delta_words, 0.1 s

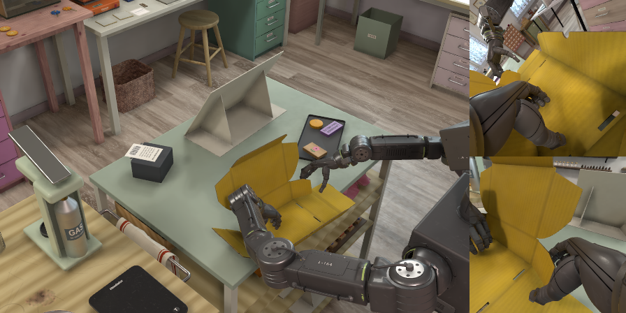R 272 1167 1313, -35 84 -41, -81 -5 59, 61, tips 13 3 105, 17 77 105, 3 76 105, -10 76 102, -23 78 91. L 116 1211 1145, -5 100 3, -83 -3 -56, 60, tips 13 -3 104, 18 -75 106, 4 -75 105, -10 -76 102, -23 -76 91. Base. Camera 2027, 1 62 78, 100 -1 0

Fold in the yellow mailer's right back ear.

R left 15 up 2 near 39 tipaway 3 ccw 6 tipleft 2 close 1t500500500i501498500m500499500r500500500l500500500 L left 1 down 10 near 1 tipnear 1 tipleft 1 open 1t500500500i499499500m500500500r500499500l500499500 B500500500
